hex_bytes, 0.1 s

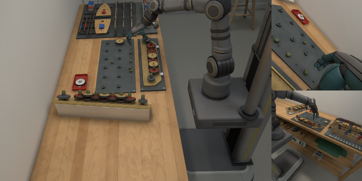R -21 778 1214, 1 100 -1, -100 1 -3, 59, tips 13 3 105, 20 75 105, 6 75 105. Base. Camera 1673, -2 68 73, 100 4 0

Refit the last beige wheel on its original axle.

71B8D283180080080042A800800800800800800800800800800800800
